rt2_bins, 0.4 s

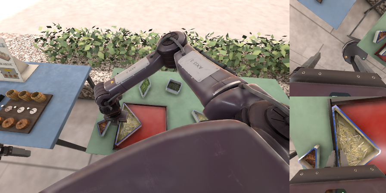R 375 9 43, -1 0 -100, -50 -87 1, 14. L 327 394 233, 0 0 -100, 0 -100 0, 110. Base. Head -25 58. Camera 115 -27 678, 48 -23 -85, -42 -91 0

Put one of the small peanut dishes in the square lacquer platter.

0 128 128 139 128 128 128 222 128 128 128 128 128 128 0 128 128 128 128 128
